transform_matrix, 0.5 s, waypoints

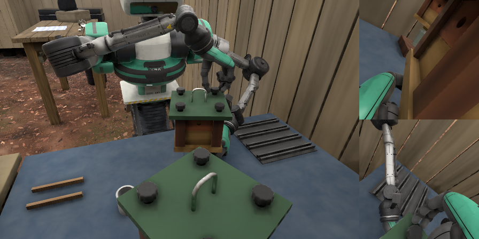R 440 120 257, 1 -1 -100, -5 100 -1, 31, tips 15 24 124, 23 70 126, 6 70 125, -10 40 66, -22 39 59. L 474 63 57, -1 -95 -30, -100 1 0, 78, tips 15 2 124, 24 -91 126, 5 -91 126, -10 -43 56, -22 -42 51. Base. Camera 994 -168 513, -82 26 -51, 30 95 0
right matrix: -0.999 -0.048 0.010 0.440 -0.048 0.999 -0.006 0.120 -0.010 -0.006 -1.000 0.257; gripper: 0.031; thumb: 0.015 0.024 0.124; index: 0.023 0.070 0.126; middle: 0.006 0.070 0.125; ring: -0.010 0.040 0.066; little: -0.022 0.039 0.059
left matrix: -0.004 -1.000 -0.006 0.474 -0.301 0.007 -0.953 0.063 0.954 -0.002 -0.301 0.057; gripper: 0.078; thumb: 0.015 0.002 0.124; index: 0.024 -0.091 0.126; middle: 0.005 -0.091 0.126; ring: -0.010 -0.043 0.056; little: -0.022 -0.042 0.051
base: 0.000 0.000 0.000

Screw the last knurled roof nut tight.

right matrix: -0.498 -0.867 0.002 0.439 -0.867 0.498 0.005 0.121 -0.005 0.001 -1.000 0.257; gripper: 0.030; little: -0.021 0.039 0.060
left matrix: -0.003 -1.000 -0.007 0.474 -0.301 0.007 -0.954 0.063 0.954 -0.001 -0.301 0.058; gripper: 0.064; thumb: 0.018 -0.033 0.123; index: 0.023 -0.072 0.126; middle: 0.005 -0.073 0.124; little: -0.021 -0.042 0.051
